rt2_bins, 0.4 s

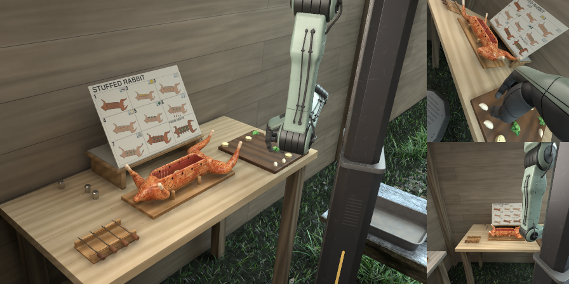R 170 -283 88, 0 -1 -100, 98 18 0, 11, tips 19 35 149, 21 78 150, 8 53 90, -13 48 80. Base. Camera -15 1236 839, 25 -86 -44, -95 -30 4

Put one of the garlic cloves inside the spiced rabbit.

0 127 135 93 128 128 128 229 128 128 128 128 128 128 128 128 128 128 128 128 128 128 128
